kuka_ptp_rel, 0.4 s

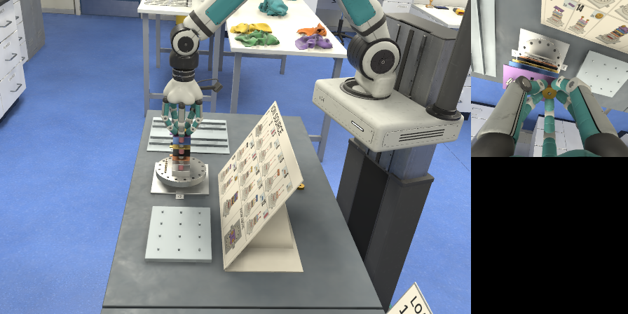R joints 12 30 105 0 45 -46, 574 -105 194, 0 0 -100, 82 57 0, 23, tips 0 -19 147, 18 -6 148, 12 15 148, -12 16 148, -18 -6 148. Torso joints 803. Base. Camera 911 1027 793, -35 -79 -50, -93 37 8

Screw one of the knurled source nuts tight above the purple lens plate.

PTP_REL {A1 -0.03, A2 0.02, A3 -0.01, A4 -0.06, A5 0.06, A6 29.85}
GRIP(4.7)
SET_thumb({thumb_x 0.0, thumb_y 16.4, thumb_z -8.6})
SET_index({index_x -17.2, index_y 6.0, index_z -13.2})
SET_middle({middle_x -12.5, middle_y -16.2, middle_z -13.9})
SET_ring({ring_x 13.1, ring_y -18.2, ring_z -14.2})
SET_little({little_x 21.1, little_y 6.8, little_z -14.1})
